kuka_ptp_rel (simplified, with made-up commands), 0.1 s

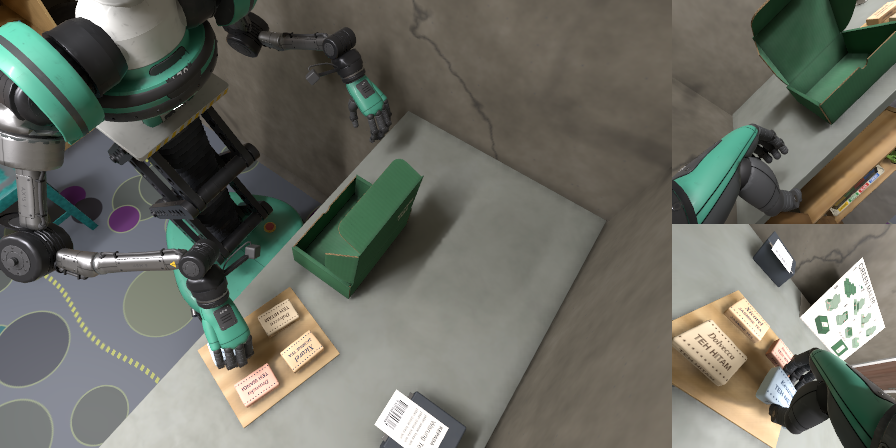R joints 16 43 -25 114 8 -87 43, 470 -305 858, -7 -26 -96, 96 -26 0, 35, tips 16 24 124, 21 76 125, 4 72 125, -13 72 122, -28 73 109. L joints -19 19 19 136 34 -75 -9, 370 296 890, 7 -1 -100, -98 19 -7, 52, tips 15 -13 124, 21 -80 125, 4 -80 125, -12 -81 121, -27 -82 109. Torso joints 298. Base. Camera 754 -345 1755, -28 38 -88, 80 61 1

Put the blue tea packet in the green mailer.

R: PTP_REL {A1 0.68, A2 0.17, A3 0.67, A4 0.96, A5 0.83, A6 -1.47, A7 -0.62}
R: GRIP(22.0)
R: SET_thumb({thumb_x -0.2, thumb_y 1.0, thumb_z 0.4})
R: SET_ring({ring_x -0.1, ring_y -1.5, ring_z 0.2})
L: GRIP(51.7)
